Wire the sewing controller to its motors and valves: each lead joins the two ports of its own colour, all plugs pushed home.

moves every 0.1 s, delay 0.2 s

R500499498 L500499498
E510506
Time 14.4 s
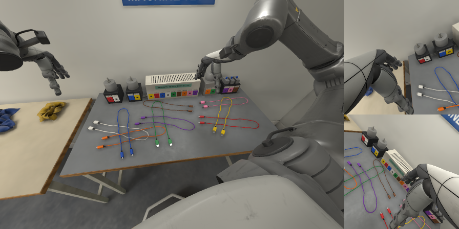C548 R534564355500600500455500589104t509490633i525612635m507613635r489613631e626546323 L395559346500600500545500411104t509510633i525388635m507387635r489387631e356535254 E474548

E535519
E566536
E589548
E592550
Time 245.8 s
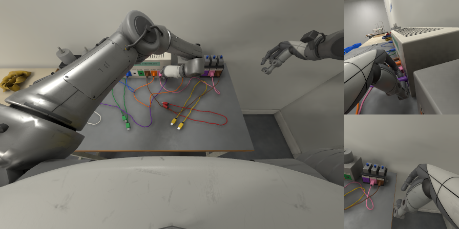C562 R595584356467594509525499597013t516530622i518571623m507547580r489544571e648513255 L489633395474586544596526506001t518462620i519438622m507452568r489453561e473546336 E500562

L495502504t503470487
L496500501t503470487i506527482
L497500500t503469487
L497499499t503469487
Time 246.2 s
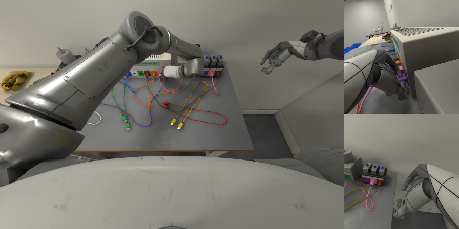C562 R595584356467594509525499597013t516530622i518571623m507547580r489544571e648513256 L489633395474586545596526506001t518462620i519438622m507452567r489453561e472546336 E500562

Lt503469487
Lt503469486
Lt503469485
Lt503469485i506528481
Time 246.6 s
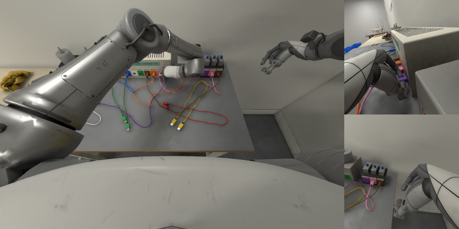C562 R595584356467594509525500597013t516530622i518571623m507547580r489544571e648513254 L489633394474586545596526506001t518462621i519438622m507452567r489453561e472545335 E500562

Lt503476490i505522487
Lt501492498i502508497
Lt500501500i500500501
Li500499500
hold
Lt500499500i500499499
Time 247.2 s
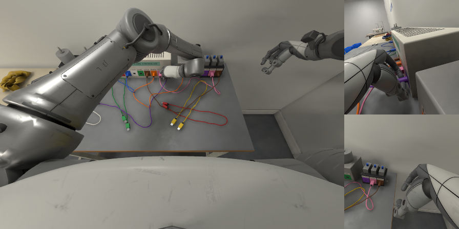C562 R595584356467594509525500597013t516530622i518571623m507547580r489544571e648513254 L489633394474586545596526506004t517465621i519438623m507452567r489453561e472545335 E500562

Lt500501500i500497500
Lt499505500i499492500m500501504r500501503
Lt499506501i498490501m500501506r500502506
Lt499505501i498489502m500500508r500503507
Lt500501501i498490502m500500507r500502507
Lm500500506
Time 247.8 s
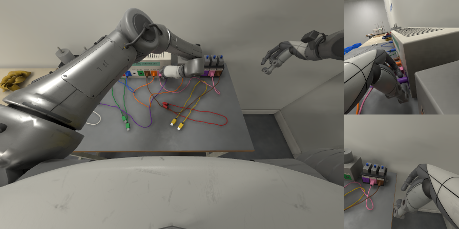C562 R595584356467594509525500597013t516530622i518571623m507547580r489544571e648513254 L489633394474586545596526506010t517469621i519433622m507453571r489455563e472545335 E500562

Li498492502r500500503
Lm500500502
L497500498i498493503m500500501r500500501
L497499497m500500501
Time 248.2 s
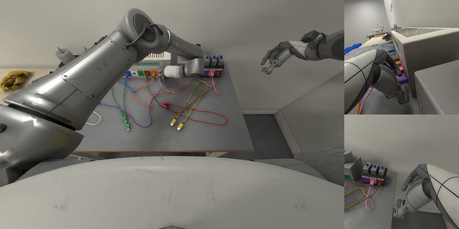C562 R595584356467594509525500597013t516530622i518571623m507547580r489544571e648513254 L489633394474586545596526506013t516470622i518429622m507453579r489457570e472545335 E500562

L498497494i498494503
L500493490
L502488485
L504483480i500501500
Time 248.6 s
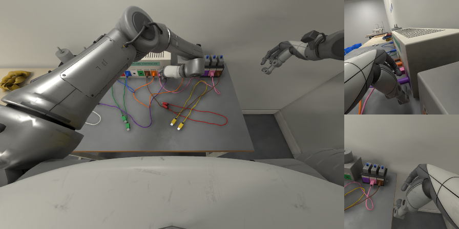C562 R595584356467594509525500597013t516530622i518571623m507547580r489544571e648513254 L489632393474586545596526506015t516470622i517426624m507453580r489457571e472544335 E500562

L505481477i501505498
L505483479i501506498
L504486484
L501492491
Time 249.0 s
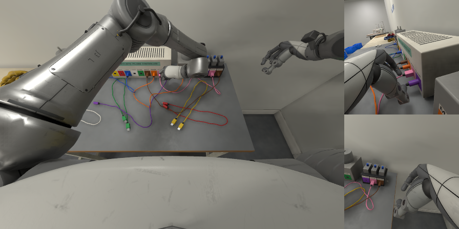C562 R595584355467594509525500597013t516530622i518571623m507547580r489544571e648513254 L491625385475586545596526506015t516470622i517426624m507453580r489457571e471537335 E500562

hold
hold
L499499499
hold
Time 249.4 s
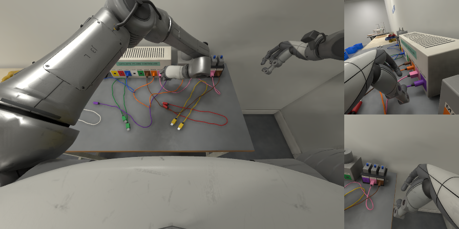C562 R595584356467594509525500597013t516530622i518571623m507547580r489544571e648513254 L492623382474586545596526506013t516470622i518428624m507453580r489457571e471533335 E500562

hold
hold
L500499499
hold
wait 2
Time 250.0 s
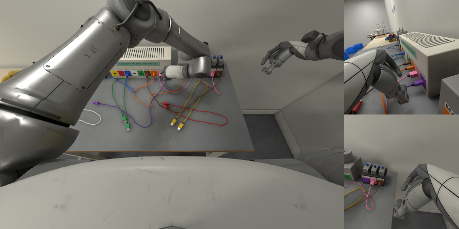C562 R595584356467594509525500597013t516530622i518571623m507547580r489544571e648513254 L492623382474586545596526506013t516470622i518428624m507453580r489457571e471533335 E500562

L499491487
L501483474500498499500
L503481466500488498500
L504485465499478496500
L504491469499472494500e502505500
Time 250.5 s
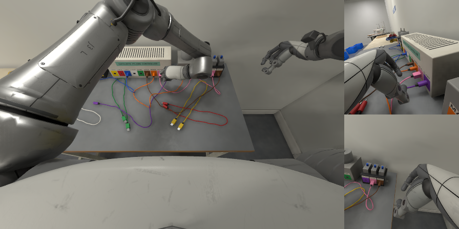C562 R595584355467594509525500597013t516530622i518571623m507547580r489544571e648513253 L493620377474586545597525507013t516470622i518428624m507453580r489457571e471529335 E500562

L504497473500469494500e502509500
L504501476501468494500e500513501
L503503478502468494500e499513502
L503505479502468494500e495514503
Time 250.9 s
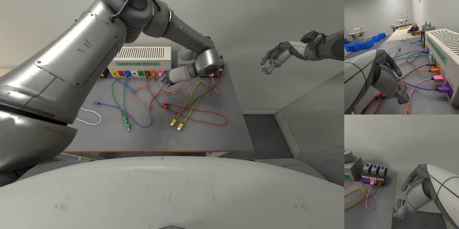C562 R595585356467594509525500597013t516530622i518571623m507547580r489544571e648513254 L495616364466588534589518541013t516470622i518428624m507453580r489457571e470530335 E500562

L503507480503469495500e490517504
L503510481503469495500e486519505
L503511482504469495500e484516505
L503513481504470496500
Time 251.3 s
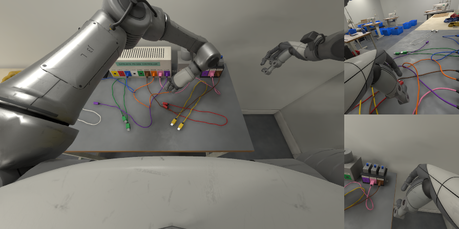C562 R595585356467594509525500597013t516530622i518571623m507547580r489544571e648513254 L496618355461590521564510576013t516470622i518428624m507453580r489457571e468535337 E500562

L503514481504472496500
L502515483503479497500
L501515486502488498500
L500509491
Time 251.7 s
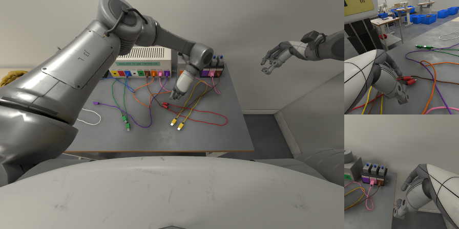C562 R595585355467594509525500597013t516530622i518571623m507547580r489544571e648513254 L498623347459591510527502596013t516470622i518428624m507453580r489457571e460541339 E500562

L500503496500498499500
hold
hold
L502510498500506500500t500502500i500498500
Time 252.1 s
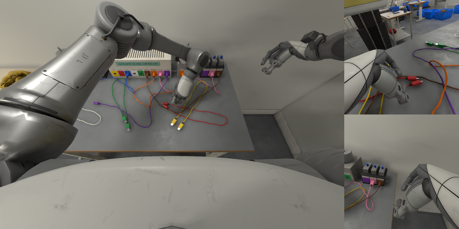C562 R595585355467594509525500597013t516530622i518571623m507547580r489544571e648513254 L499628344460591507516500599013t516470622i518428624m507453580r489457571e458543339 E500562

L506521497500511500500t499506500i499495500
L506525497500509500500t499507500i499494500
L503523498
L499518499
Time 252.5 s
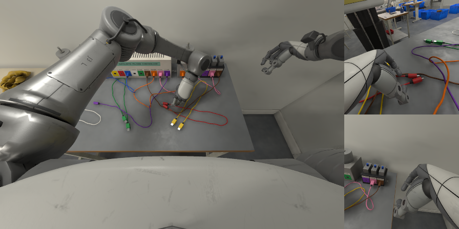C562 R596584356467594509525500597013t516530622i518571623m507547580r489544571e648513254 L500632344460591510523500597016t516472622i518426624m507453580r489457571e461546338 E500562

L498513499
L495507498
L491502497
L488501497i500499500
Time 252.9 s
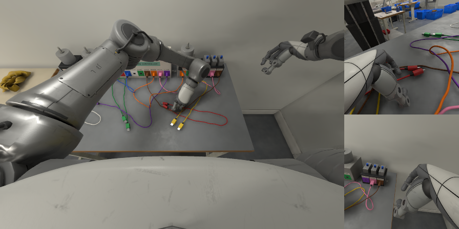C562 R595585356467594509525500597013t516530622i518571623m507547580r489544571e648513254 L501640344461591511526500596023t515477622i517422624m507453580r489457571e464552337 E500562

L487501497
L487501497
L488501497t500500501i500498501
L488501499
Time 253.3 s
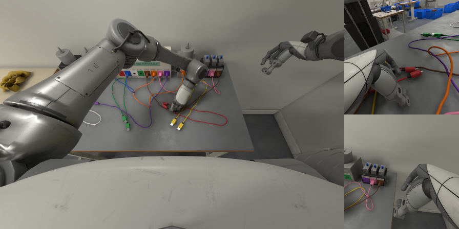C562 R595585356467594509525500597013t516530622i518571623m507547580r489544571e648513254 L497641343461591511526500596023t515477621i517423623m507453580r489457571e460551338 E500562

L487501502
L487501503
L486501503t500500501
L487501503
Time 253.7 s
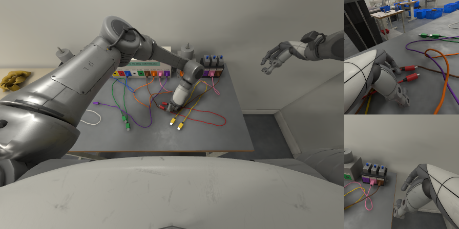C562 R595585356467594509525500597013t516530622i518571623m507547580r489544571e648513254 L493641343461591511526500596023t515476622i517422623m507453580r489457571e457550339 E500562

L488502502t500501502
L491503501i499498501
L494505500
hold
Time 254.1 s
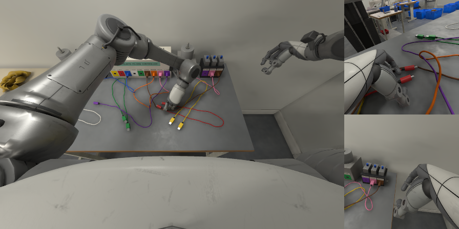C562 R595585356467594509525500597013t516530622i518571623m507547580r489544571e648513254 L489641344461592511526500596022t515475622i517422623m507453580r489457571e453550340 E500562

Lt499503501
Lt499503502
hold
Lt499503502i499498502
L496505501t500498501i500501501
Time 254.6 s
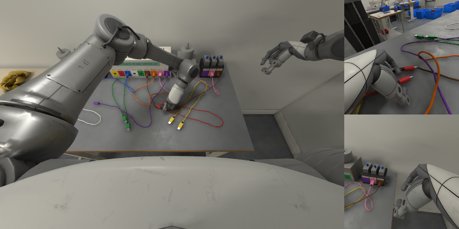C562 R595585356467594509525500597013t516530622i518571623m507547580r489544571e648513255 L489641344461592511526500596022t515476622i517422623m507453580r489457571e453550340 E500562

L494505501t501495501i501504501
L493505502
L492505503i501504501
L493505502t500498500i500502500
L494504501t501486496i502515495m500500498r500500498
Lt502475492i504524489m500500496r500500497
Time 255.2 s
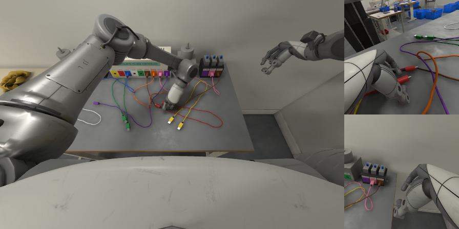C562 R595585356467594509525500597013t516530622i518571623m507547580r489544571e648513255 L488641345461592511526500596015t516470621i518426623m507453580r489457571e452550340 E500562

L497503500t502474491i504524488r500500497
Lt498509503i498492504m500500502r500500502
Lt497512504i497490505
Lt499502503i497499502m500500502r500500502
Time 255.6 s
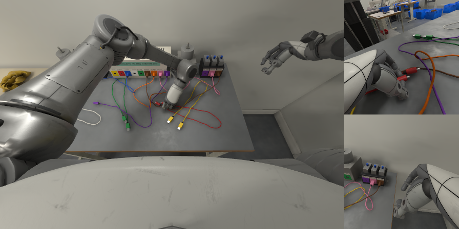C562 R595585356467594509525500597013t516530622i518571623m507547580r489544571e648513254 L487642345461591511526500596000t518461619i520436620m507453577r489457568e452550340 E500562

Lt500493499i500507498m500500497r500499497
Lt501486496i502513495r500500497
Lt501487496i502512495m500500497r500500497
Lt501488497m500500497r500500497
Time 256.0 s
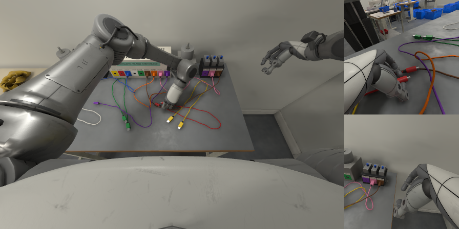C562 R596584356467594509525500597013t516530622i518571623m507547580r489544571e648513254 L487641345461591511526500596004t517464621i519434622m507453578r489456570e452550340 E500562

Lt501488497m500500497
Lt500488497m500500497r500500497
Lt501488497i502511496m500500497r500499497
Lt501488497m500500497
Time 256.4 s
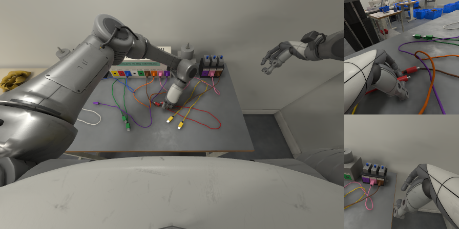C562 R595585356467594509525500597013t516530622i518571623m507547580r489544571e648513254 L487641345461591511526500596001t518461620i519436621m507453574r489456566e452550340 E500562

Lt500488497m500500497r500499497
L498499499t501488497i501512495m500500497
L498493499t501488497m500499498r500499498
L498484499t501487496m500499498
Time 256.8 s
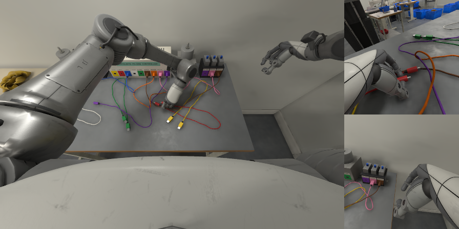C562 R595585356467594509525500597013t516530622i518571623m507547580r489544571e648513254 L487641345461591511526500597001t518461620i520436622m507453570r489455563e452550340 E500562

L499474499t501491497i501509497m500499499r500499499
L499469499t500495498i500505498m500499499r500499499
L499468498t500495498
L499475499t500495499i501506498
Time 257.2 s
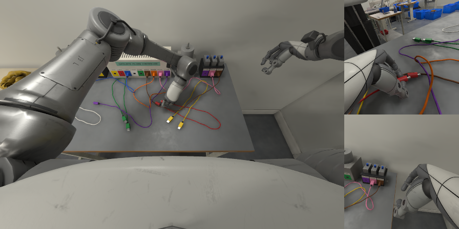C562 R596584355467594509525500597013t516530622i518571623m507547580r489544571e648513254 L487636345461591511526500596001t518461622i519436623m507452568r489454561e450545340 E500562

L499487499
hold
hold
Lt501493498
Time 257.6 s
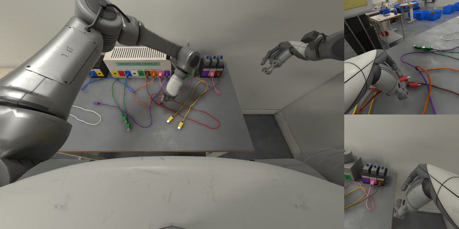C562 R596584356467594509525500597013t516530622i518571623m507547580r489544571e648513254 L487626345461591511527500596003t518462622i519436623m507451567r489453560e448539340 E500562

L499499499
hold
hold
hold
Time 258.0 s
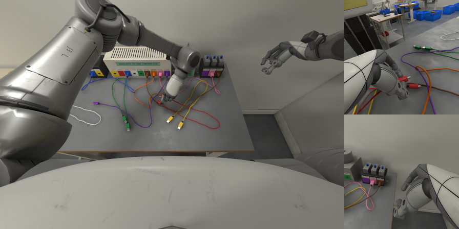C562 R596585355467594509525500597013t516530622i518571623m507547580r489544571e648513254 L487626345461591511526500596002t518462622i519436623m507451567r489453560e448539340 E500562

hold
L487491504502506499500
L472484509503512499500
L459482514504517498500t500493497i501506497
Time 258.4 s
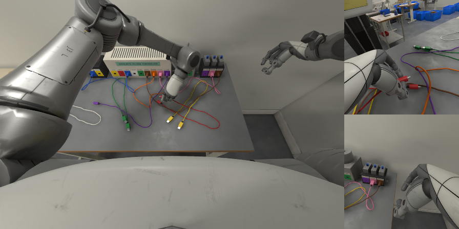C562 R596585355467594509525500597013t516530622i518571623m507547580r489544571e648513254 L487626345461591511526500596002t518462622i519436623m507451567r489453560e449539340 E500562

L451486515505519498500t501491496i502508496
L445489517505521497500t501490496i502509496e462469494
L444492518505522497500t501489496i502511495
L443494518505523497500t501487495i502512494
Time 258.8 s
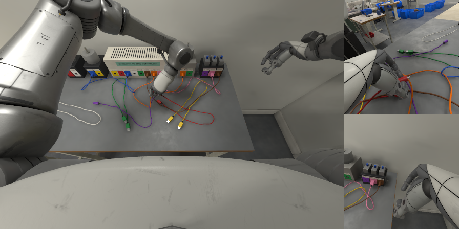C562 R595584355467594509525500597013t516530622i518571623m507547580r489544571e648513254 L472620351467591524547493588002t518462622i519436623m507451567r489453560e437528340 E500562

L443496518505524496500t501486494i502513493
L443498519505524496500t501486495
L444499520505525495500t501485495i502514494
L446501521504526494500t501485495
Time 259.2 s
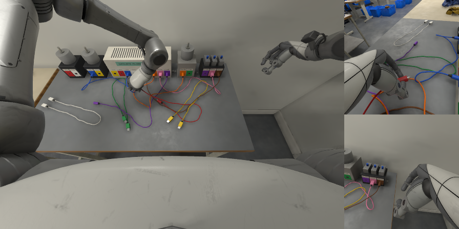C562 R596585356467594509525500597013t516530622i518571623m507547580r489544571e648513254 L449618359483590539572484567002t518461621i519436623m507451567r489453560e418517335 E500562

L448503522503527494500t502485495e446492471
L450506524503527494500t502486494i503514493e450497470
L455509526503526493500t502486494e456503472
L466514528502520494500t502486494
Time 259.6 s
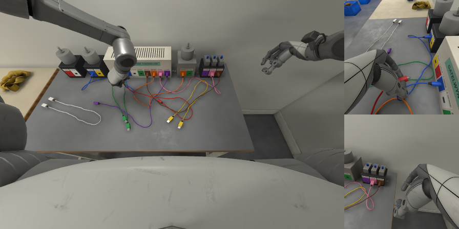C562 R596584356467594509525500597013t516530622i518571623m507547580r489544571e649513254 L429618369507588546590474535001t518461622i519436623m507451567r489453560e395512324 E500562

L477519530501514496500t502486494
L492522526t502486495
L502522520501502500500t502486495
L507519513t502486495
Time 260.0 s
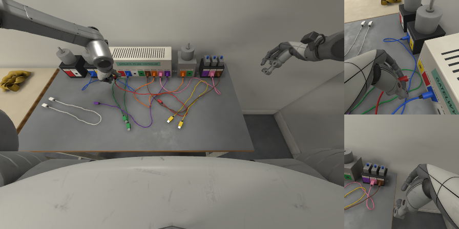C562 R596585356467594509525500597013t516530622i518571623m507547580r489544571e649513254 L415624381528586543594466507001t518461622i520436623m507451567r489453560e383515316 E500562

L505514508t502486494
L502507503t501488495i501512494
Lt501493498i500507497
Lt501494498i500506497
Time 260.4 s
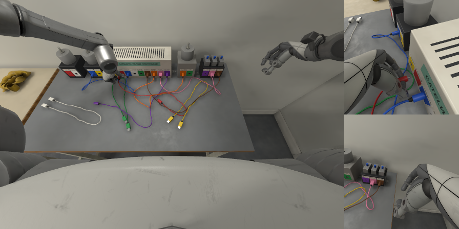C562 R596585355467594509525500597013t516530622i518571623m507547580r489544571e649513254 L416632387529586543594466505001t518461622i520436623m507451567r489453560e386522321 E500562

hold
hold
hold
L501500503500503500500
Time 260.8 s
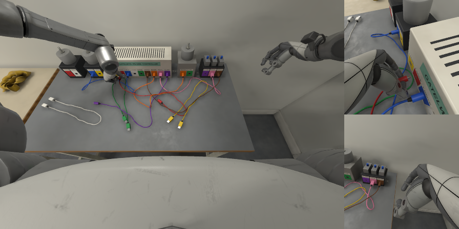C562 R596585356467594509525500597013t516530622i518571623m507547580r489544571e649513254 L417633387529586543594466505002t518461622i519435623m507451567r489453560e386522321 E500562

L502501506500505500500
L502500506
L500499503
L499499502
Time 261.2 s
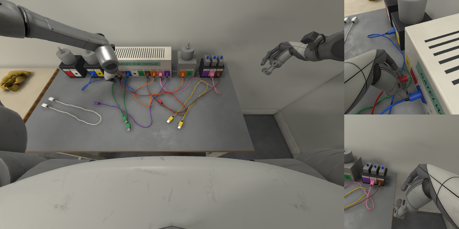C562 R596585356467594509525500597013t516530622i518571623m507547580r489544571e649513254 L418633389530586542594466501002t518461622i519435623m507451567r489453560e387523322 E500562

L499499502
hold
L499499501
L499501500
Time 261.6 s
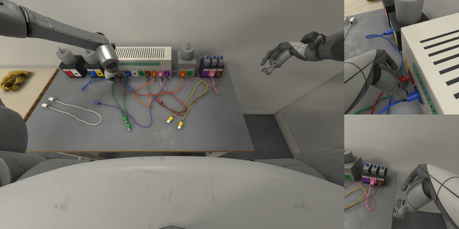C562 R596585356467594509525500597013t516530622i518571623m507547580r489544571e649513254 L418633391530586542594466501002t518462622i519436623m507451567r489453560e387523322 E500562

L499503500
L498503500t501492497i501507497
L498501501t501493498i501506498
L499499501t501491497i501507497
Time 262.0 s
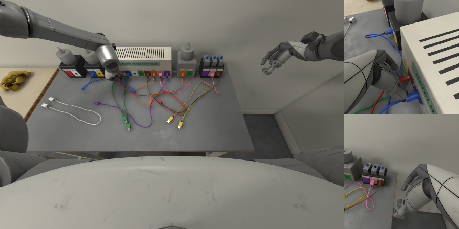C562 R596585356467594509525500597013t516530622i518571623m507547580r489544571e649513254 L418634391530586542594466501002t518462622i519436623m507451567r489453560e387524322 E500562

L499498502t502490497i502508497
Lt502488496i502510496
Lt502487495i502511495
Lt502485494i502513494
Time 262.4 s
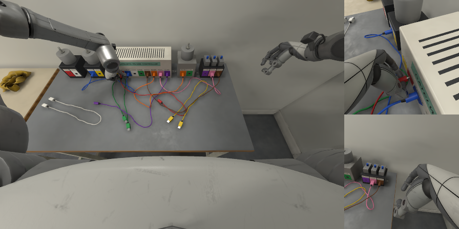C562 R596585356467594509525500597013t516530622i518571623m507547580r489544571e649513254 L417634392530586542594466501002t518462622i519436623m507451567r489453560e387524323 E500562

Lt502485494
Lt503481492i503516491m500500501
Lt504472486i505525484r500500501
Lt504469484i506527482
L499499503t504469484i506527482
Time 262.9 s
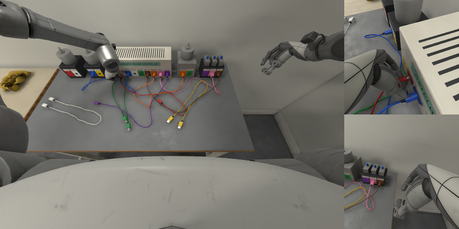C562 R596585356467594509525500597013t516530622i518571623m507547580r489544571e649513254 L417634392530586542594466501001t518461622i519437623m507451567r489453560e387524323 E500562

L499498506t504469484
L499498508t504470484m500500499r500500499
L498498510t504470485
L498499511t504470485
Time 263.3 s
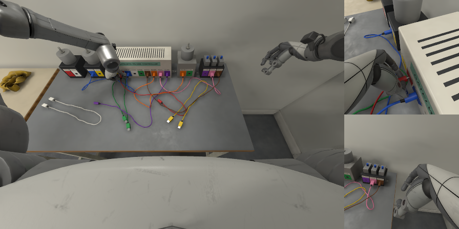C562 R596585356467594509525500597013t516530622i518571623m507547580r489544571e649513254 L417634392530586542594466501000t518460621i519437623m507451568r489453561e387524323 E500562

L498499512t503470485i506528481
L499500512t503470485
L499502511t503470486
L499503511t503469486i506527482
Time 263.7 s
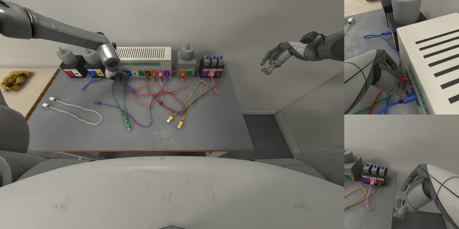C562 R596585356467594509525499597013t516530622i518571623m507547580r489544571e648513256 L417634394530586541594466501000t518461621i519437622m507451567r489453560e388525324 E500562

L499504510t504469486
L499502507t504469486
L499500503t504469486
L499499502t504469486
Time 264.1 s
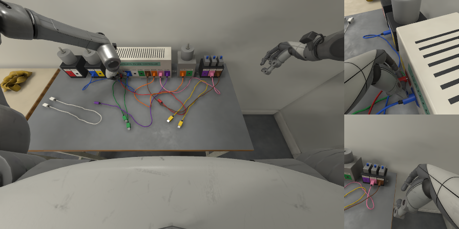C562 R596585357467594509525499597013t516530622i518571623m507547580r489544571e648513256 L417634395530586542594466501001t518462620i519438622m507451567r489453560e388526325 E500562

Lt504469486
L499498503t504469486
Lt504469486
Lt504469485
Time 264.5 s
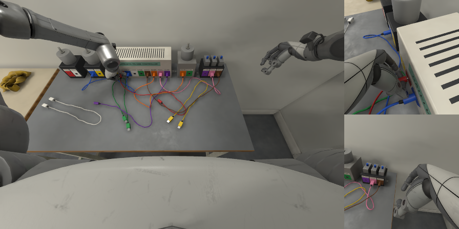C562 R596585356467594509525500597013t516530622i518571623m507547580r489544571e648513255 L417634393530586542594466501001t518461621i519438622m507451567r489453560e387525323 E500562

Lt504469485
Lt504469485
Lt504469485
L499499504t503469485
L499499506t503469485
L499498508t503469485
L499497511t503469485
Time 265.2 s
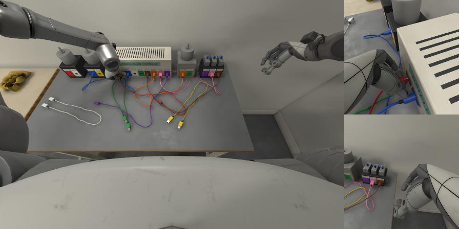C562 R596585356467594509525500597013t516530622i518571623m507547580r489544571e649513255 L417634393530586542594466501001t518461621i519438622m507451567r489453560e387525323 E500562

L499497513t504469485
L499499512t504469485e506501504
L498501510t504469485
L498503509t504469485
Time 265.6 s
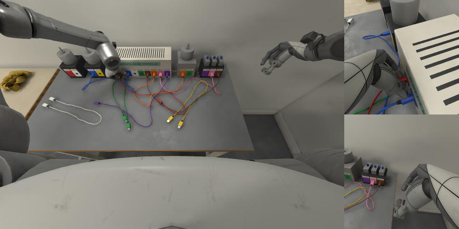C562 R596585356467594509525499597013t516530622i518571623m507547580r489544571e648513255 L417633395530586541594466501001t518461621i519438622m507451567r489453560e388525324 E500562

L498505509t504469485
L498506509t504469486
L498507509t504469486i506526483
L498504506t504469486
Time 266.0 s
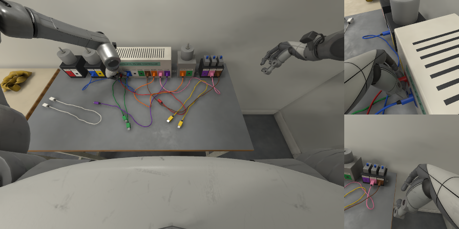C562 R596585357467594509525499597013t516530622i518571623m507547580r489544571e648513256 L417634395530586542594466501001t518462620i519438621m507451567r489453560e388525325 E500562

L498501503t504469486
L498500503t504469486
L499500502t504469486
Lt504469486
